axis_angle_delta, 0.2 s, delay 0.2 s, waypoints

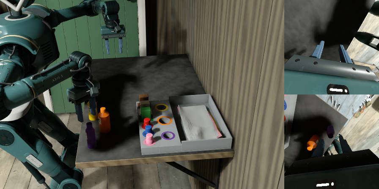R 290 -354 962, -1 -1 -100, -74 -68 1, 47. L 407 128 1005, 0 0 -100, -100 -4 0, 49. Base. Camera 405 -1355 1608, 7 86 -50, 99 -10 -3

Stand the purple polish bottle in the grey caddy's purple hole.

right position: 0.1 0.0 -0.7; rotation: 0.44 0.72 -0.53 0.3
left position: 0.0 0.0 0.0; rotation: -0.07 -0.91 0.42 0.8
base: 0.0 0.0 0.0
